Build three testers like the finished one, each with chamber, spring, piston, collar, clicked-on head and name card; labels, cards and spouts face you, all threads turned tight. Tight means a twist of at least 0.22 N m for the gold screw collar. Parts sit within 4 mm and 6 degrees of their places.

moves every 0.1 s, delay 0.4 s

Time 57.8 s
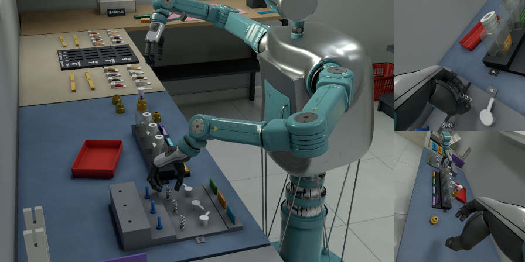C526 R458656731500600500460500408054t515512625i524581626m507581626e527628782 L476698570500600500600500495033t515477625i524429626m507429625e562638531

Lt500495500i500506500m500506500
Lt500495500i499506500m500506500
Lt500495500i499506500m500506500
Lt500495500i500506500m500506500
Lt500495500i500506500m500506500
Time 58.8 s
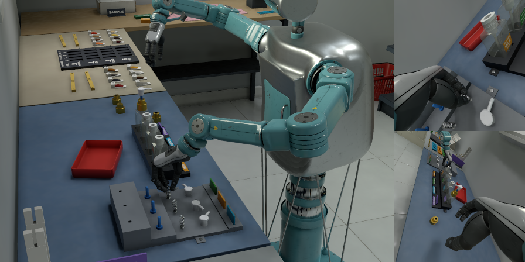C526 R458656731500600500460500408054t515512625i524581626m507581626e527628782 L476697570500600500600500495004t515464625i524446626m507444626e562638531

L500484500
L500480500
L500471500
L500462503500500501500
L497458514e495480503
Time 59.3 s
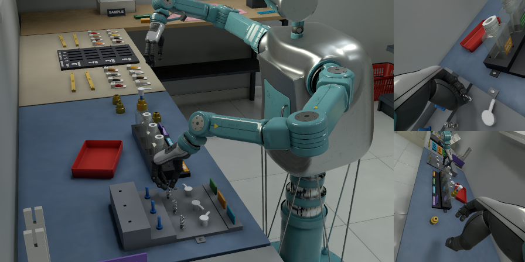C526 R458656731500600500460500408054t515512625i524581626m507581626e527628782 L477695570500600500600500495003t515463624i524446625m506445626e563637531

L494461526500500502500
L491467538500500502500
L490475544500500502500
L489480548500500502500
L488484550500500502500e470486524
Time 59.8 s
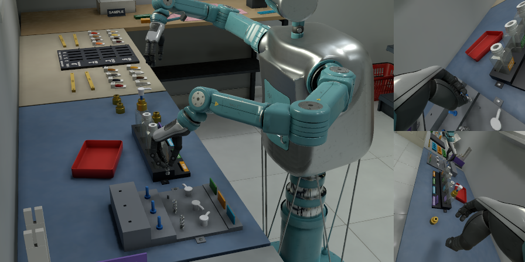C526 R458656731500600500460500408054t515512625i524581626m507581626e527628782 L476677574499600500600501495003t515463624i524446625m506445626e562630531

L488487550500500503500
L488489551500500503500
L488490551501500503500
L488492551501500503500
L489494552e474493538
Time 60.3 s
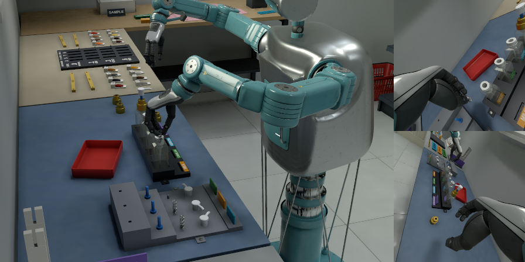C526 R458656731500600500460500408054t515512625i524581626m507581626e527628782 L470665598495600500600505495003t515463624i524446625m506445626e548623541

L489495552500500502500e476492541
L488497552500500503500e479494542
L488500551500500503500e481498544
L489505550e484501544
L490510545500501502500
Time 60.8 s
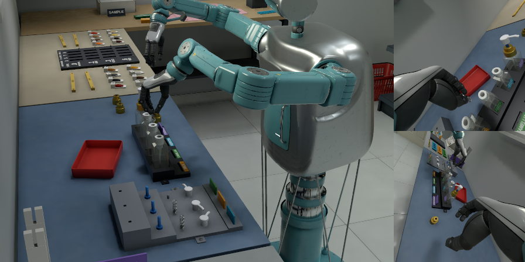C526 R458656731500600500460500408054t515512625i524581626m507581626e527628782 L463660626491600501599509495003t515463624i524446625m506445626e533619559

L493514529
L497515512
L499510502501500501500
L500504500
hold
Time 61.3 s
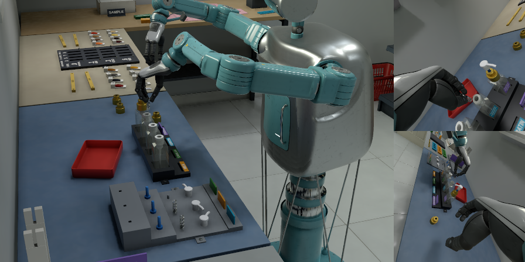C526 R458656731500600500460500408054t515512625i524581626m507581626e527628782 L458663651487599500599513494003t515463624i524446625m506445626e523618583

hold
L500501498501500502500
L499502497501500503500
L499503498501500503500t501495499i499503499m500503498
L500503499
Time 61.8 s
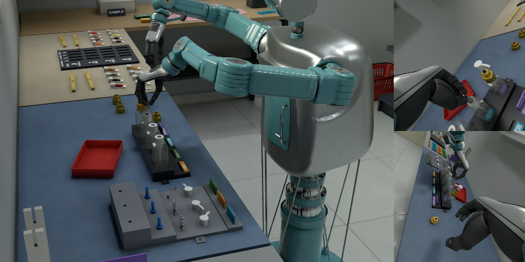C526 R458656731500600500460500408054t515512625i524581626m507581626e527628782 L457666653486599501599514494003t515463624i524446625m506445626e522621585

L501506500
L501509499
L501509500
L499506500
hold
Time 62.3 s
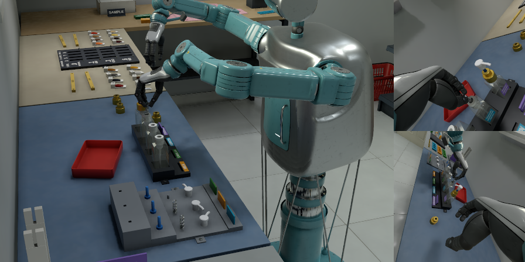C526 R458656731500600500460500408054t515512625i524581626m507581626e527628782 L457667652482598502598518494003t516463624i524446625m506445625e522622583

L500501500
hold
hold
L497505500498500494500t500496499m500501500
L494509501496500489500t500499500i500501500
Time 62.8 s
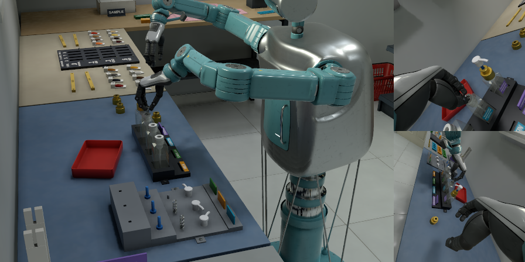C526 R458656731500600500460500408054t515512625i524581626m507581626e527628782 L457671652482598502598518494003t516464625i524446625m506445625e522624583

L495509503497500490500t500501500i500499500m500499500
L497506502498500494500t500501500i500499500
Lt500502500i500498500m500498500
L500499500t500502500i500497500m500497500
L500494500t500505500i500492500m500494500
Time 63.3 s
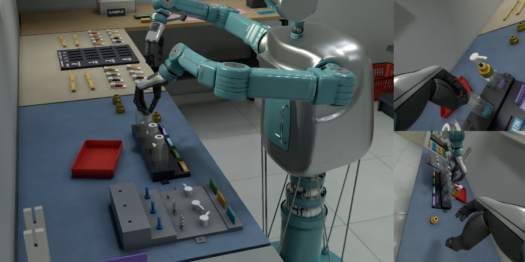C526 R458656731500600500460500408054t515512625i524581626m507581626e527628782 L456673652492600499600508494004t516464625i524445626m506444626e521624586

L500487498i500492500m500494500
L503485488i500495500e503489489
L507487476e506489476
L510492461e510493462
L512497452500500499500e514498454
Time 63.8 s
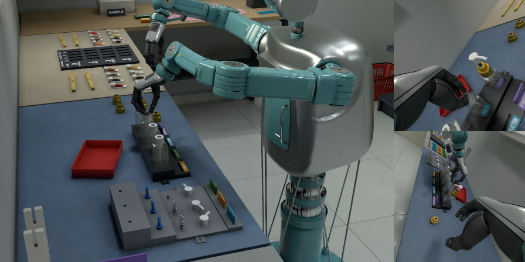C526 R458656731500600500460500408054t515512625i524581626m507581626e527628782 L455672652496600498600504494014t515468625i524439626m506439625e521625589

L513501449e517502453
L513503449500500499500e520502455
L513504448e523502457
L514504448501500498500
L514505449
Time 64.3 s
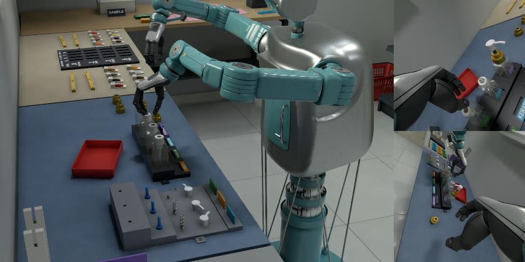C526 R458656731500600500460500408054t515512625i524581626m507581626e527628782 L460668635496600498600504494019t515470625i524436626m506436626e525621574

L513506449
L513508449
L513508449500499499500e533504470
L513509449
L513509449500500499500
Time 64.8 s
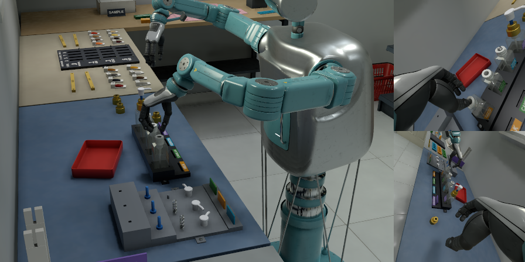C526 R458656731500600500460500408054t515512625i524581626m507581626e527628782 L467670607497600499600503494019t515470625i524436626m506436626e538623551

L513511449
L513512450500500499500
L513514451
L512517452500500499500e528507488
L511524457501500499500e524507491
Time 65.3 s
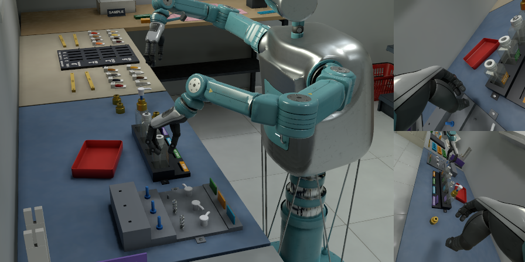C526 R458656731500600500460500408054t515512625i524581626m507581626e527628782 L475675580498600499600502494019t515470625i524436626m506436626e556627535

L509530465
L505532480
L502530493
L500523499
L500516500
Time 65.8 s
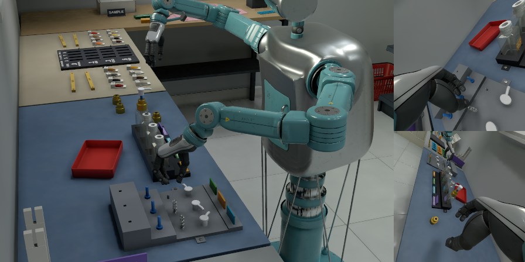C526 R458656731500600500460500408054t515512625i524581626m507581626e527628782 L481685556500600500600500494019t515470625i524436626m506436626e572632527

L500509501
hold
hold
hold
Lt500495500i500504500m500503500
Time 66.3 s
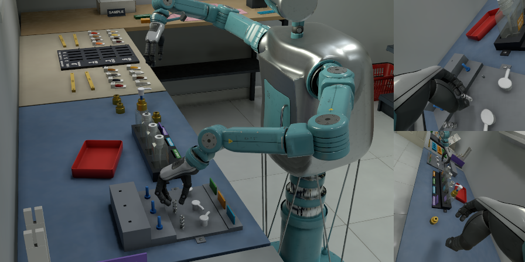C526 R458656731500600500460500408054t515512625i524581626m507581626e527628782 L482697552500600500600500494019t515470625i524436626m506436626e574637527

Lt500493500i500506500m500505500
L500499499t500493500i500506500m500505500
Lt500494500i500506500m500506500
Lt500494500i500506500m500506500
Lt500499499i500507499m500506499
Lt500495498i499502499m500501499
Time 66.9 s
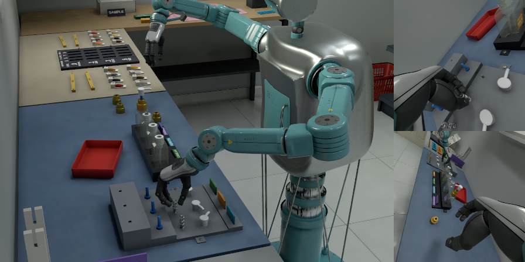C526 R458656731500600500460500408054t515512625i524581626m507581626e527628782 L482698552500600500600500494012t515467625i524440626m506439626e574637527

Lt500491497i499502499m500501498
Li499501499
L501495500t501493498
L500489501m500503498
L500483501
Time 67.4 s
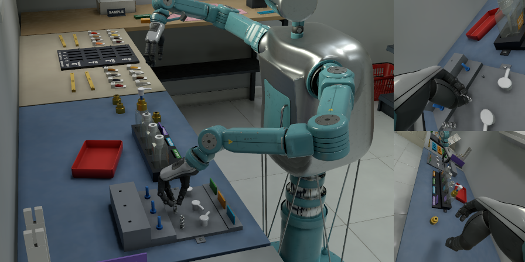C526 R458656731500600500460500408054t515512625i524581626m507581626e527628782 L482697552500600500600500494003t515464625i525446626m506445626e574637527

L499481504
L496478516
L493475530500500501500e487488504
L490472540
L490473544500500502500
